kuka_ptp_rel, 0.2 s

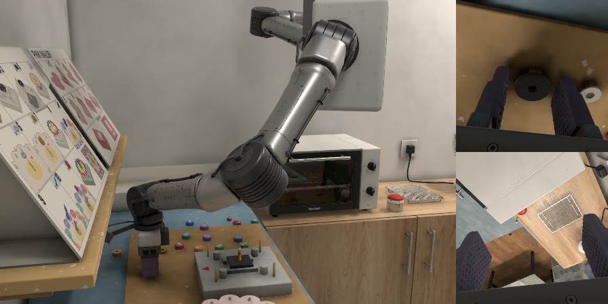R joints 108 31 72 121 72 89 26, 48 -622 488, 0 0 -100, 0 -100 0, 94. L joints 21 49 -46 88 51 -74 53, 440 381 33, 0 0 -100, 43 -90 0, 46. Torso joints 493. Base. Camera -22 1325 542, 26 -94 -21, -96 -27 -1

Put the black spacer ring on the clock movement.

L: PTP_REL {A1 -0.04, A2 -0.01, A3 0.00, A4 -0.08, A5 -0.01, A6 0.07, A7 -0.05}
L: GRIP(22.9)
